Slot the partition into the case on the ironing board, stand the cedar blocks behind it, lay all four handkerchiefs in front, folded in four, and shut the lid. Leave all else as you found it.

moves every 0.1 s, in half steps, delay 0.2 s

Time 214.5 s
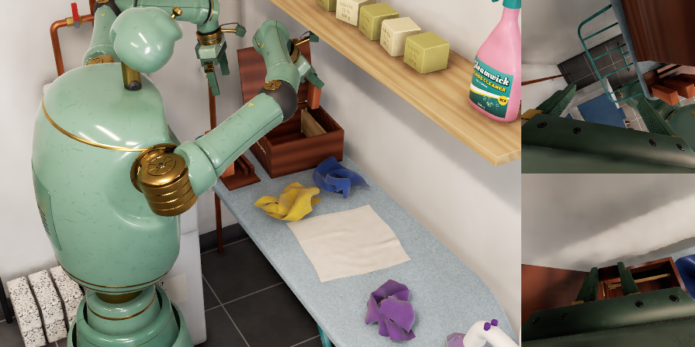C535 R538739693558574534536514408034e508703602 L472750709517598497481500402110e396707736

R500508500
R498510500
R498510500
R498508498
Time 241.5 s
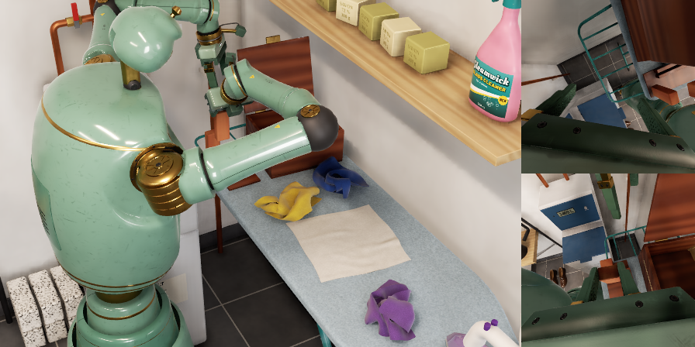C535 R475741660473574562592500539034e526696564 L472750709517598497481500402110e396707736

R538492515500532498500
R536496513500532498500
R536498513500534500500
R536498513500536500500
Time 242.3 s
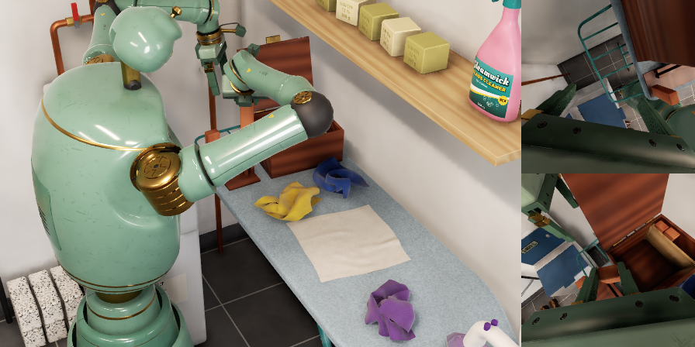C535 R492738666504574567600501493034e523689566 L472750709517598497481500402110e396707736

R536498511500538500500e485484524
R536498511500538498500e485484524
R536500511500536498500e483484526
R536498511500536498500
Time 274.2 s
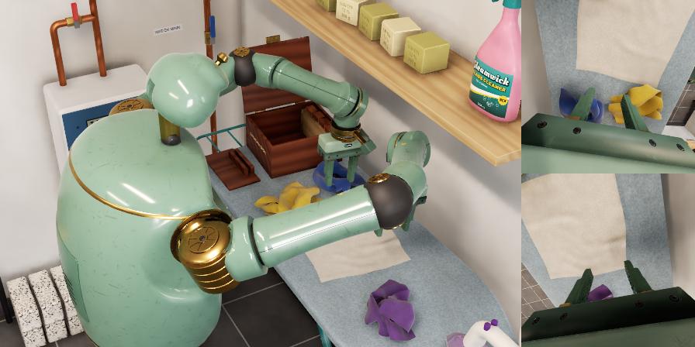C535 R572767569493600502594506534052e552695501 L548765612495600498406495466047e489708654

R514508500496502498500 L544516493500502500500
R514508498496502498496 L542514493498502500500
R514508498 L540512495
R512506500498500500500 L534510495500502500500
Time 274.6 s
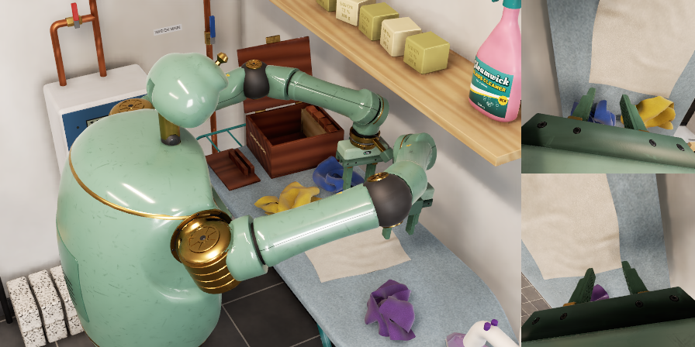C535 R576770569493600499594507532045e552697504 L558769610494600498406494468045e496712645

R506504500 L520508497
hold
hold
hold
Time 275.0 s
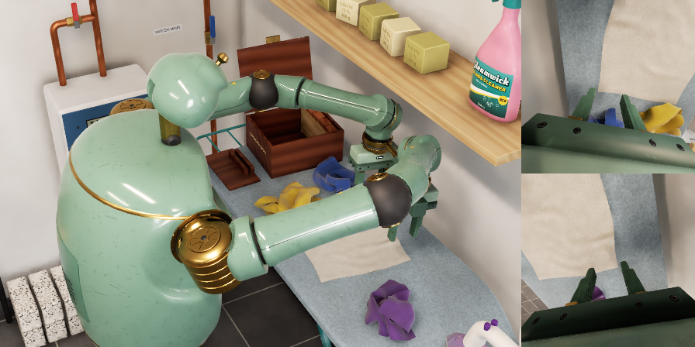C535 R578771569493600498595507532045e552698506 L564771609493600498405493469045e500715637

hold
hold
L500496498
hold
hold
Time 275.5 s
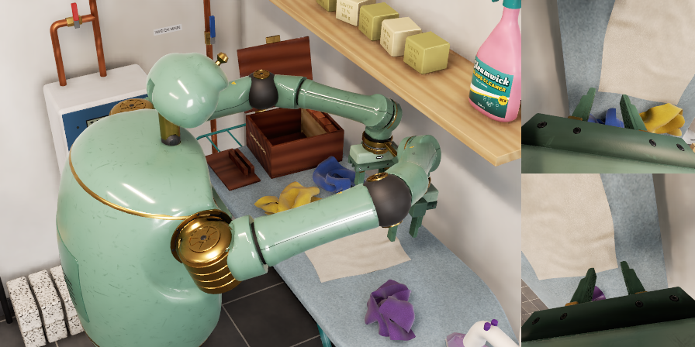C535 R578771569493600498595507532045e552698506 L564771609494600498405493469045e500715638

hold
R498506498 L498506500
R498514498 L498514500
R500522498500502500500 L498522500
R500526498 L496528498
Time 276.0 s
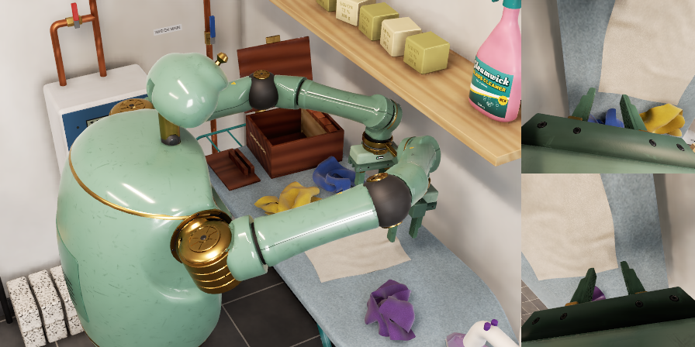C535 R578772568493600498595507532045e552698506 L564772609494600498405493469045e500715637

R498526498 L496530498
R498526498 L498526498
R498522498 L498522500
R498518498 L498518500
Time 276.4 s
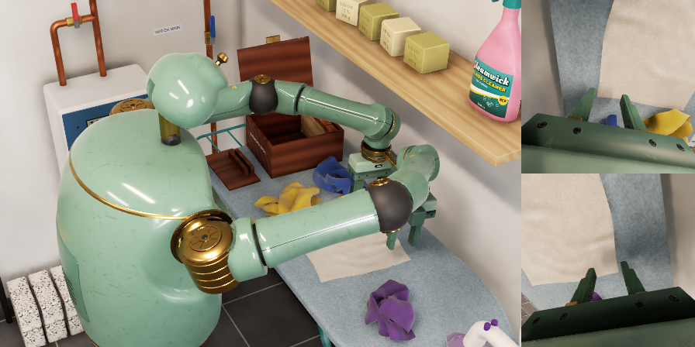C535 R578777568493600498595507531045e553701506 L563777609493600498405493469045e500719638

R498508500 L498510500
hold
hold
hold
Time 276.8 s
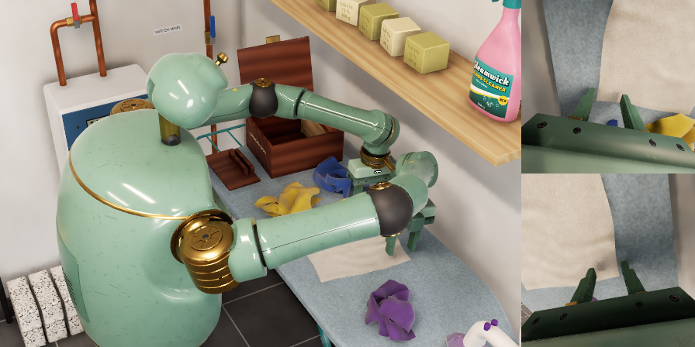C535 R578781568493600498595507531045e553703506 L563781609494600498405493469045e500721638

R500500500 L498500500
R500502500
R498504500 L498502500
L498502498
R498502498 L498502498
R498502498 L498502500
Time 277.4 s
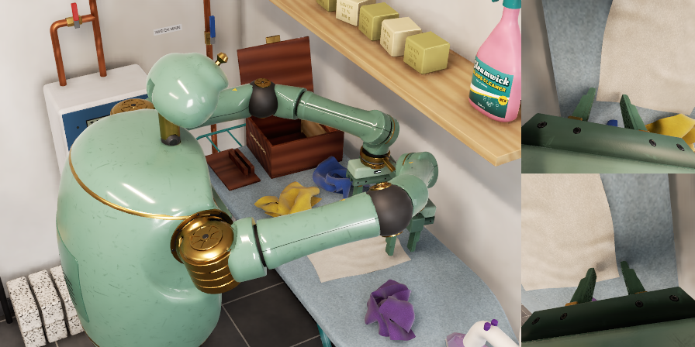C535 R578781568493600498595507531045e553704507 L563781609494600498405493469045e500721638

L500502500
R500502500 L500502500
R500504500 L498502498
L498502498
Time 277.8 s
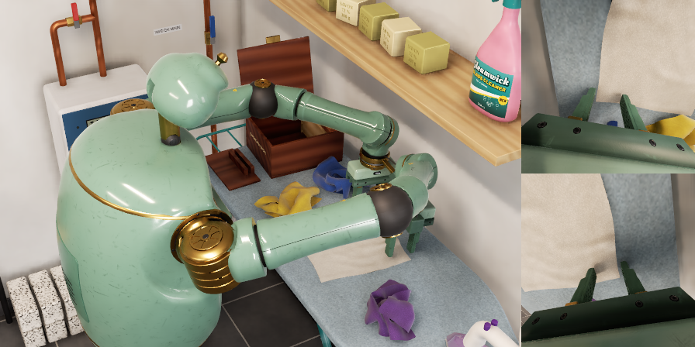C535 R577782568493600498595507531045e554704506 L563782609494600498405493469045e500722638

R498500500 L498502500
hold
hold
hold
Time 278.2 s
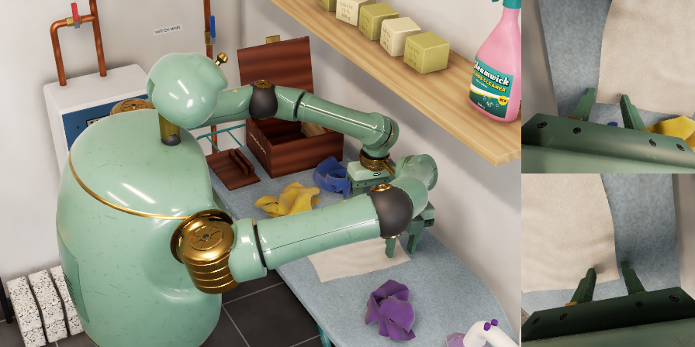C535 R578783568493600498595507531045e554705507 L563783609493600498405493469045e500722638

R498500498
R498502498 L500500500
L500502500
R500502500 L498504498
R500502500
R498504500 L498502500
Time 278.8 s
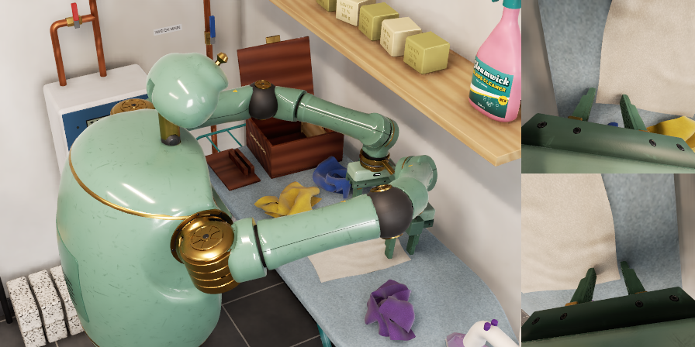C535 R577783568493600498595507531045e554705506 L563783609493600498405493469045e500723638

L500502500
R498502500 L500504500
hold
L500502500
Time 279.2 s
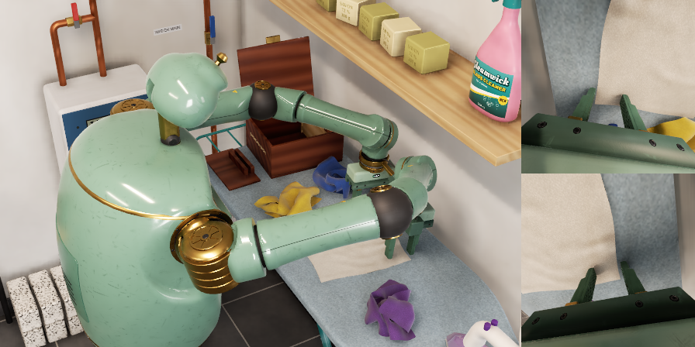C535 R577783568494600498595507531045e554705506 L563784609494600498405493469045e500723638

L500504500
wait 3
R498504500500500500500 L498502500500500500500
R500504500500500496500 L498504500500500498500
R500504500500498494500 L500504500502500494500
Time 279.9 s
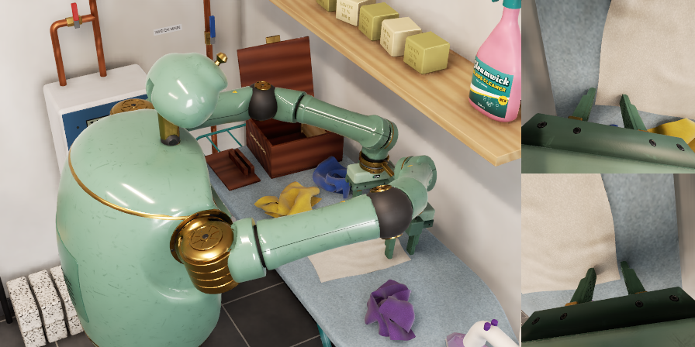C535 R577783568494600498595506531045e554705506 L563784609494600498405494469045e500723638

R500504500502498494500 L500504500502500494500
R498502500502498496500 L498502500502500496500
hold
hold
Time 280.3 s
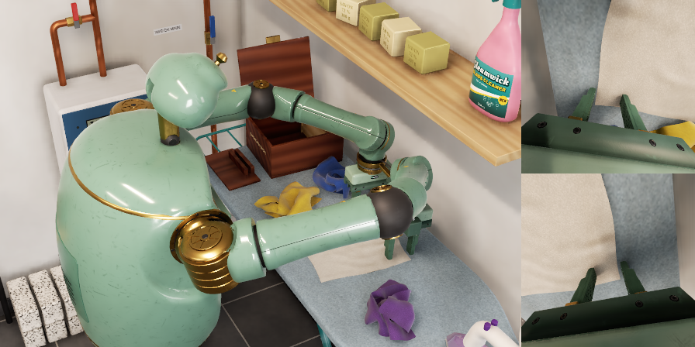C535 R577784568498600499595502531045e554704506 L563784609498600499405498469045e499723640

R498502500
L500502500
hold
R498502500500500500492 L498502500500500500491
hold
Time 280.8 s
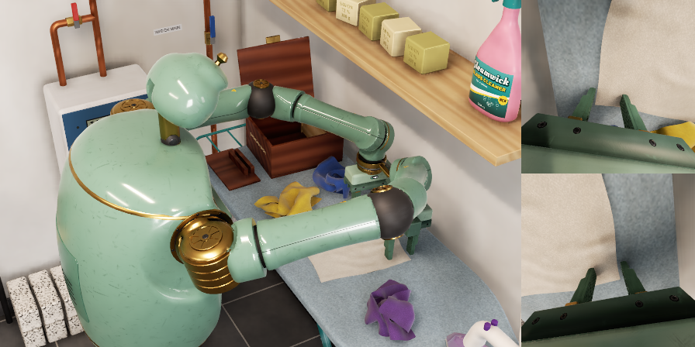C535 R577784568499600499595502532045e554704505 L563784609498600500405498469045e499723640

hold
hold
R500502500500500500497
hold
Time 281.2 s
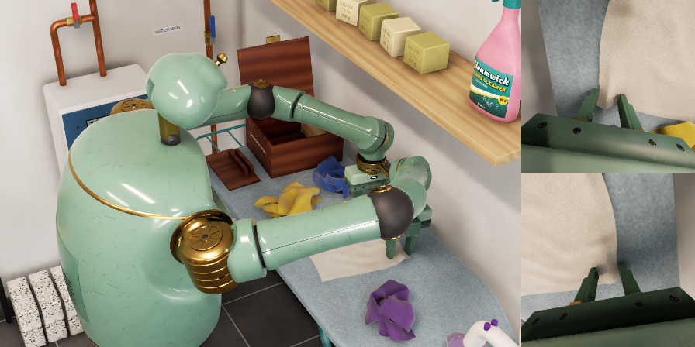C535 R577784568498600499595502532037e554704505 L563784609498600500405498468036e499723640

R500504500500500500493 L500504500500500500490
hold
R502502500 L500502502
hold
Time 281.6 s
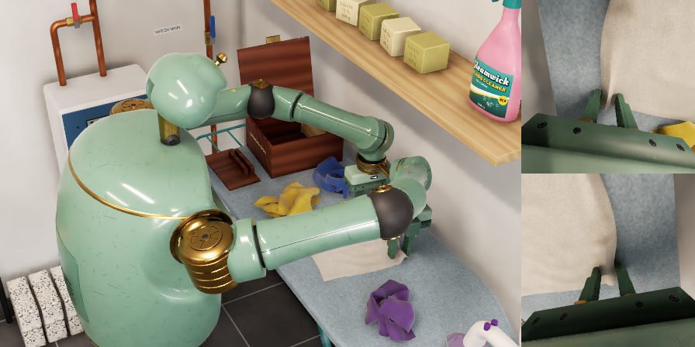C535 R577784568498600499595502531027e554704505 L563784609498600500405498468026e499723640

R500502500500500498490 L500502502500500498492
hold
hold
hold
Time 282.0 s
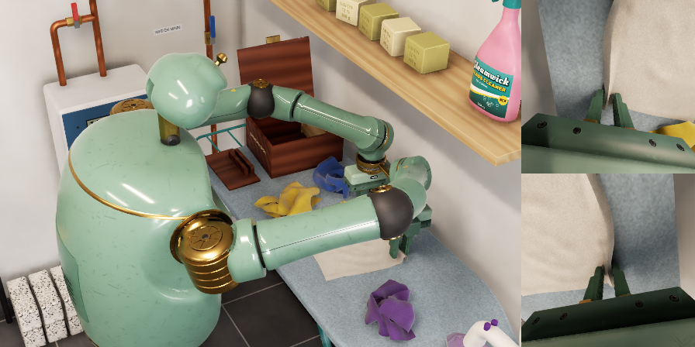C535 R577784568498600499595502531018e554704505 L563784609498600499405498468019e499723640

R502504500500500500493 L500504500500500500491
hold
R502502500500500500497 L502502500
hold
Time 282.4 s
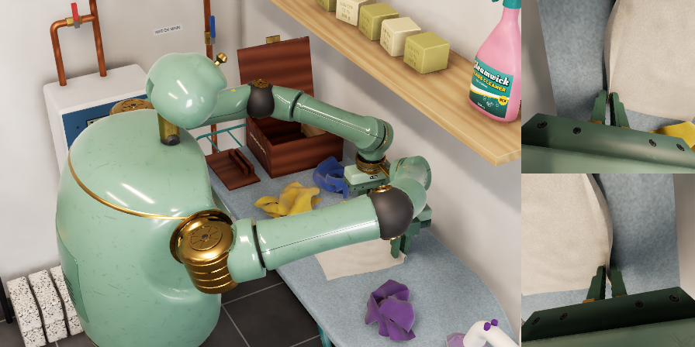C535 R577784568498600499595502531011e554704505 L563784609498600499405498468009e499723640

R502504500500500498495 L500504500500500500495
L500502500500500500495
R500502500
hold
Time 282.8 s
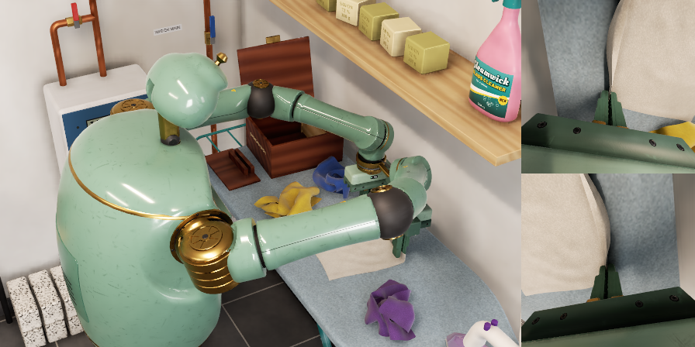C535 R577784568499600499595502531003e554704505 L563784609498600500405498468003e499723640

hold
L500504500
hold
L500502500
R500504500
hold
hold
R500502500
L498504500
hold
L500502500
hold
R500504500
hold
R500502500
L498504500
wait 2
L500502500
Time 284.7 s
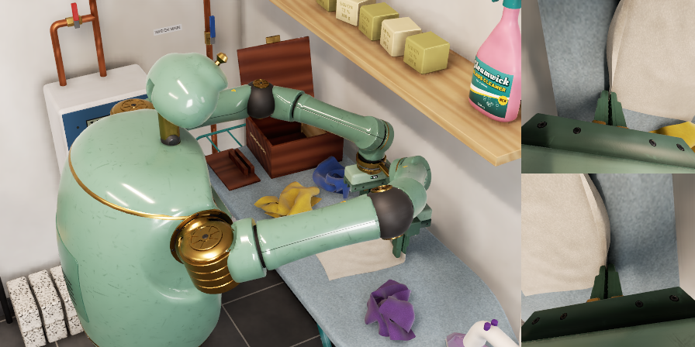C535 R577784568499600499595501531003e554704505 L563784609498600499405498468003e499723640

R500504500
hold
R500502500
L498504500
hold
hold
L500502500
R500504500
hold
R500502500 L498504500
hold
hold
L500502500
hold
hold
R500504500
L498504500
R500502500
hold
L500502500
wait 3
R500504500 L498504500
hold
R500502500
L500502500
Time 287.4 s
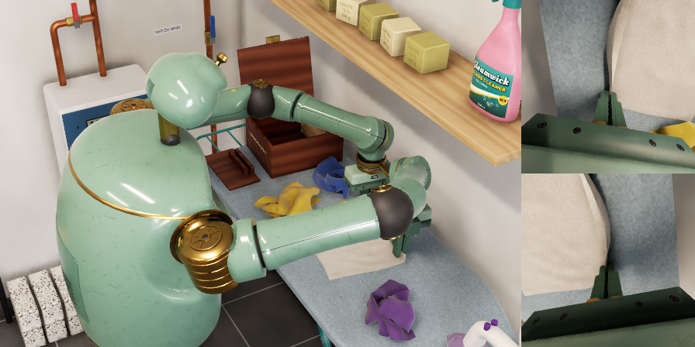C535 R577784568499600499595501531003e554704505 L563784609498600499405498468003e499723640

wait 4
R498494498 L496494498500500498500
R494484498502500498500 L492484498502500496500
R490474498502500496500 L490474498502502494500
R490470496502500494500 L488472496502502494500
R488472494502500494500 L486474494502500494500
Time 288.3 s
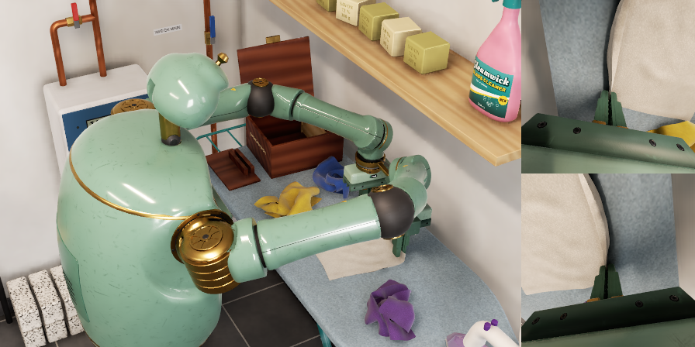C535 R577782568499600500595501532003e554703504 L562783609500600500405500468003e498722642

R484474494502500494500 L484474494502500494500
R478474493502500492500 L478472495502500492500
R474474491504500490500 L474472493502500492500
R470474491504500490500 L468474491504500490500
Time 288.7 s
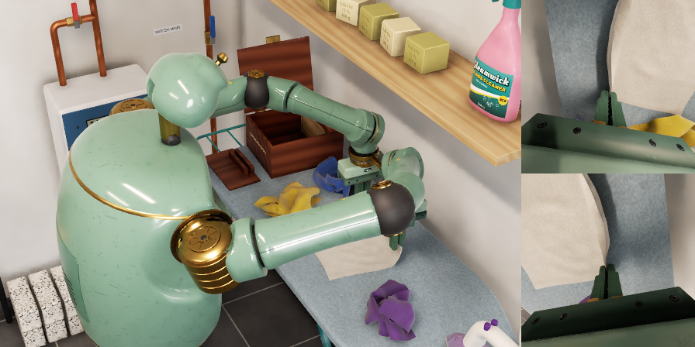C535 R574777567504600501595496531003e553698501 L560777608504600502405505469003e496718645

R466476489504500490500 L464478487504500490500
R462482487504500488500 L462482487504500488500
R458486485504500486500 L458486487504500486500
R456490485506500486500 L456490485506500486500
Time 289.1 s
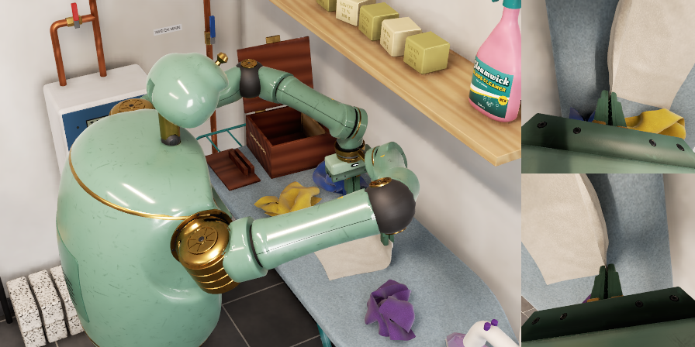C535 R568771565511599504594488531003e551693496 L554772606512599504406513469003e492714651

R456494485506500484500 L456494485506500486500
R458500485506500484500 L456500487506500484500
R458504487506500484500 L456504487504500484500
R460508487506500484500 L460510487504500484500
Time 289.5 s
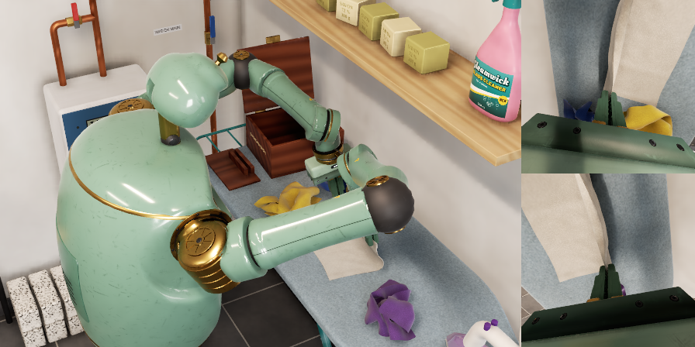C535 R559769562522597508592476530003e550689491 L545770603523597508408524470003e488711656

R464512489506500482500 L462514487506500484500
R468516489506500482500 L468516489506500484500
R472518491504500482500 L474518493506500484500
R478520493504500484500 L478520493506500484500
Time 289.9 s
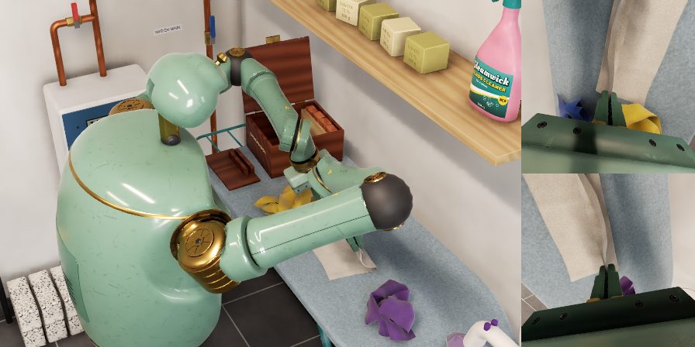C535 R551771559535593512588463529003e549687491 L536772600535593511412537471003e485711658

R482520494506500486500 L480522495506500486500
R486520494506500486500e501502530 L486520496506500486500
R490520496504500486500 L490520496504500488500
R492518498504500488500 L492520498504500488500
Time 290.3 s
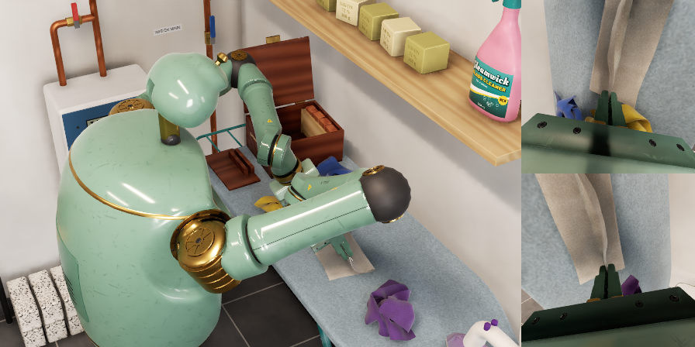C535 R546775558545588515583452527003e549687496 L531776599546587515417548473003e486713658

R492516498504500490500 L492518498504500490500
R496510498502500492500 L494510496502500494500
hold
hold
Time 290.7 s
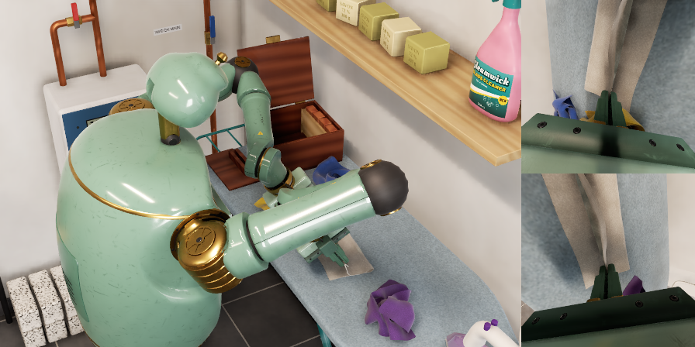C535 R544779557553583518579444526003e549689503 L530781598554583518421556474003e487716657

hold
R498496498502500500510 L500496500502500500508
R498494500502500500520 L500494500502500500519
R500494500 L500494500
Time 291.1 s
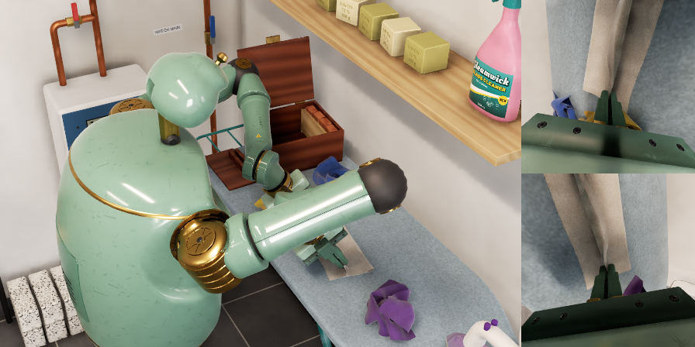C535 R544780557554582518578443526003e549689504 L529781598554582518422557474003e487717657

R500494500 L500494500
hold
hold
hold
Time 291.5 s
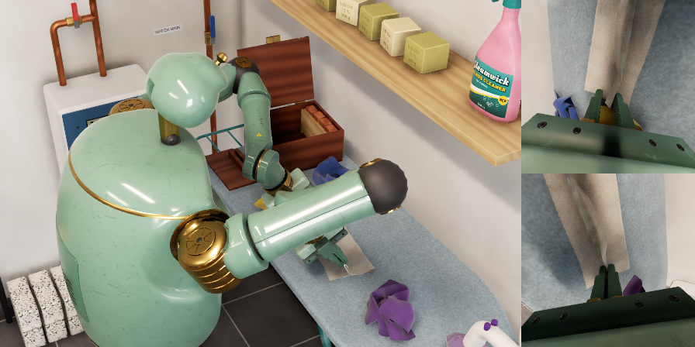C535 R544779557554582518578443525003e549688503 L530780598554582518422557475022e487716657

hold
hold
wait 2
R494492498500500500504 L492492498500500498505
R488484496500500500511 L486484496500498498511
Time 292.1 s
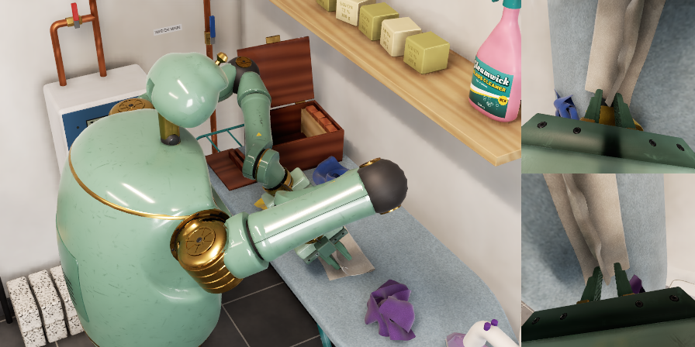C535 R544779557554582518578443525023e549688503 L530780598554582518422557475022e487716657

R484478494 L482478494
R484476492498500502506 L482476494498500502507
R490474496496500508500 L488476496496500508500
R498474500494500516507 L498474500496500516507
